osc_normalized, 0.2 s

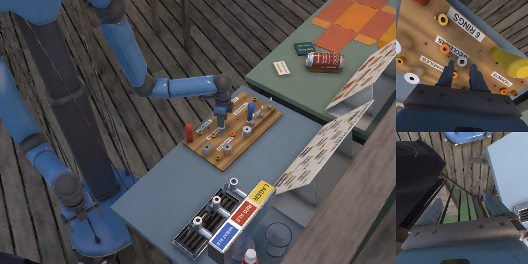R 478 -165 150, 0 0 -100, 0 100 0, 94. L 306 527 69, 0 0 -100, -62 79 0, 37. Base. Camera 1244 -154 1341, -56 33 -76, 54 84 -4

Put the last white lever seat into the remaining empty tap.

[0.000, 0.000, 0.000, 0.000, 0.000, 0.000, -1.00, 0.000, 0.000, -0.077, 0.000, 0.000, 0.000, 0.20, 0.000, 0.000, 0.000]
